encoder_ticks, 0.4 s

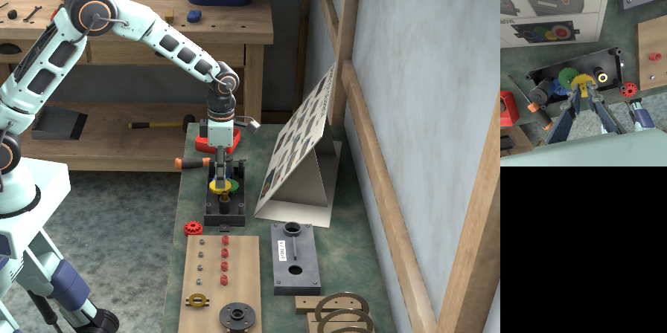R joints -30 34 6 98 -4 48 25, 450 289 80, 0 -1 -100, 23 -97 1, 15. Torso joints 367. Base. Camera 799 -1054 1051, -16 81 -56, 98 22 3
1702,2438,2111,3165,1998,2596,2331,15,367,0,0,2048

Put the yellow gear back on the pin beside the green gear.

1701,2450,2110,3168,1996,2580,2332,0,367,0,0,2048
